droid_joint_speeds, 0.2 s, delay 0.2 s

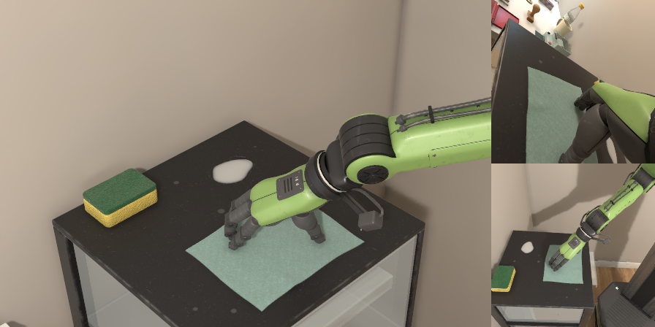R joints -13 21 90 -38 1, 412 -345 12, 5 -34 -94, 100 8 2, 96, tips 13 -14 122, 20 106 124, 4 106 125, -13 107 122. Torso joints 939. Camera 404 523 768, 5 -81 -58, -100 -4 -2

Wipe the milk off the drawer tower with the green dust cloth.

[0.00, 0.01, 0.00, 0.00, 0.01, 0.10, 0.000, 0.056, 0.006, -0.002, -0.056, 0.003, 0.000, -0.060, 0.000, 0.000, -0.060, 0.000, 0.000]
